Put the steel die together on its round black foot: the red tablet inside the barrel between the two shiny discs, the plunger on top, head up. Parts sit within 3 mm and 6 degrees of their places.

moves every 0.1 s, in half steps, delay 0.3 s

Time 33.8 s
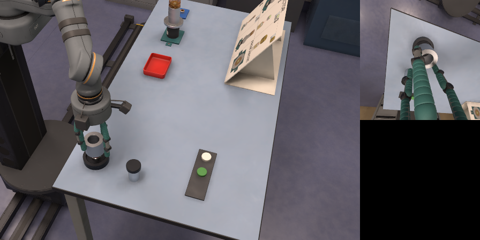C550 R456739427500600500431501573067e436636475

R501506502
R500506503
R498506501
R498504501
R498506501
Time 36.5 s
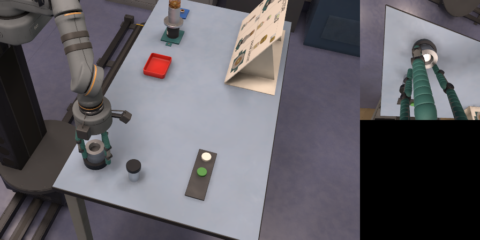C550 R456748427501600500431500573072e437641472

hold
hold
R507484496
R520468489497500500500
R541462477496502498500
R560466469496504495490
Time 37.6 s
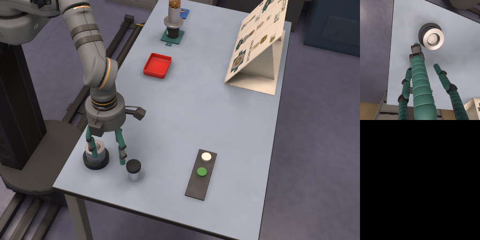C550 R469739420503600497433505574079e441642471

R529510484496502495500
R514506491
R505502496
hold
hold
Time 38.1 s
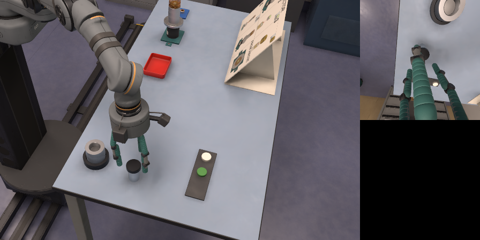C550 R484737412506600493436510576073e447652465

R500506497
R500516497
R500524497
R500526500
R500522500
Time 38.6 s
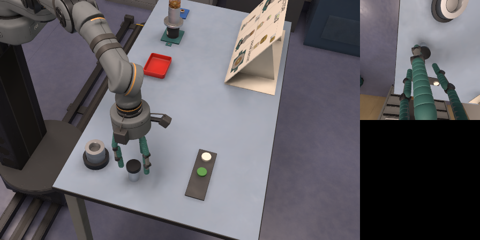C550 R485738412507599492436510576073e447653465

R500514500500500500466
R500508500
hold
hold
hold
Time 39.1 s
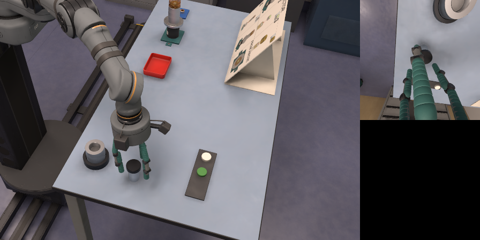C550 R485744411507599492436510576072e448656464

hold
hold
hold
hold
hold
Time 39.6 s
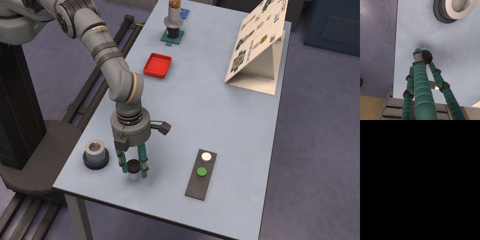C550 R485744411507599492436510576051e448656464

hold
R493486504
R482470510
R468452518e484452528
R453444528
R443442534
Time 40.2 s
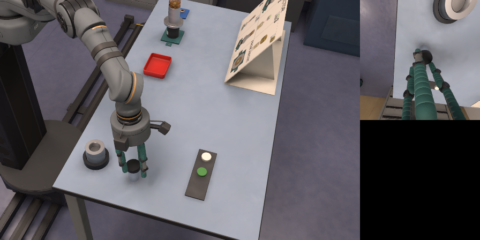C550 R484744412507599492436510576051e448655465

R436444535
R430448537501500502500
R429452540
R434466539
R441482533
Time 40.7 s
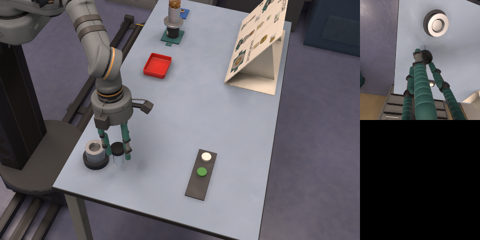C550 R472731419507599491436511576051e441638475

R461500522
R480512511
R493512504
hold
R500496500
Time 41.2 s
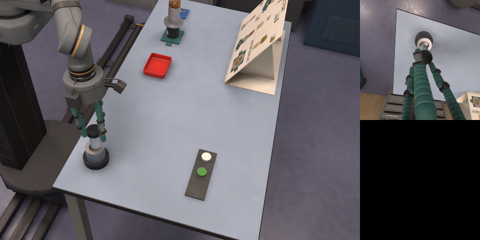C550 R456724428508599491436512576051e432626485

hold
hold
hold
hold
R498498501
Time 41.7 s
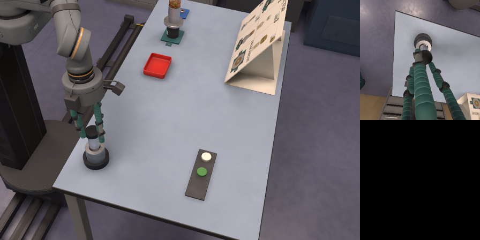C550 R455726428507599492436511576051e432627484

R500502503
R500506503
R500508500
R500506500
R500506500
R498506501
R500508503
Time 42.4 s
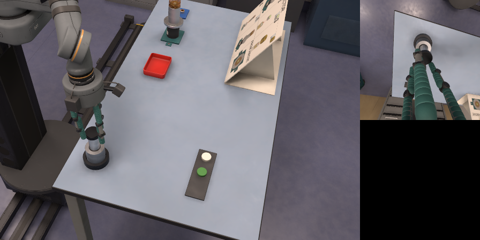C550 R455728428507599492436511576051e432628484

R498508501
R500506500
R500504500
hold
R498500501
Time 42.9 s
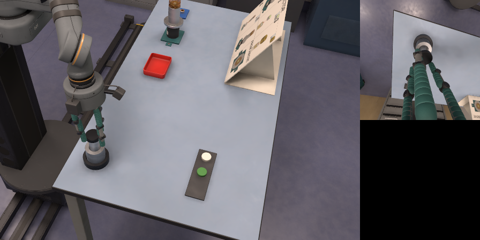C550 R455731428507599492436511576051e432629483

R498500501
R500502500
hold
R500504500
R498506501
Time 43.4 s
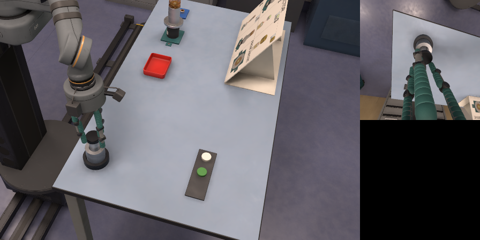C550 R455732428507599492436511576051e432629483

hold
hold
hold
hold
R501504502
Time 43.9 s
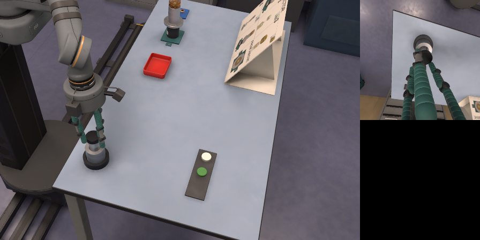C550 R455732428507599492436511576051e432630482

R501500502500500500516
hold
R500500500
hold
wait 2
R500496500
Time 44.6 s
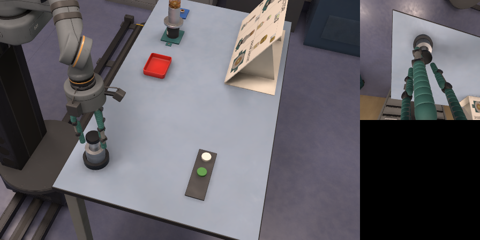C550 R455732428507599492436511576066e432629483

R500484500
R498468501
R494450508
R488440517501498502533
R480440532
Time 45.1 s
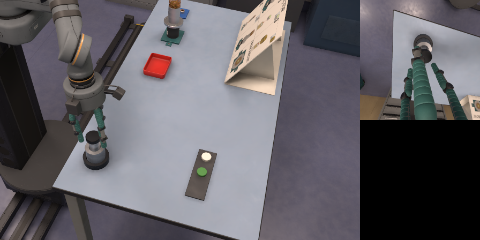C550 R455729428507599492436511576067e432629483

R470444543
R469448544
R473456540
R482468525
R490478513
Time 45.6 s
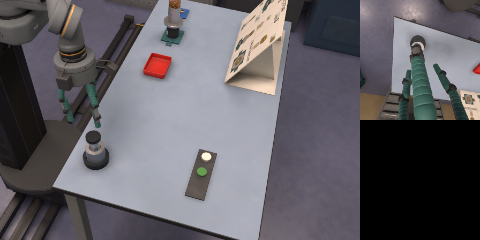C550 R450714435507599491435511575084e428619492

R495490504
hold
R500500500
hold
hold
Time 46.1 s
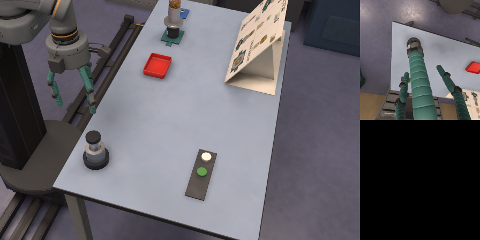C550 R446707440507599492435511575100e425614500

hold
hold
hold
hold
hold
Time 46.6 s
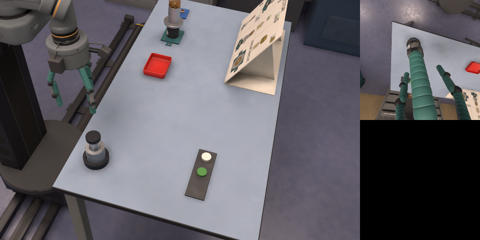C550 R446707440507599492435510575100e425614500

hold
hold
hold
hold
hold
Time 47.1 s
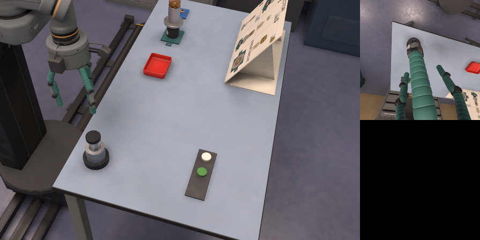C550 R446707440507599492435510576100e425614499

done
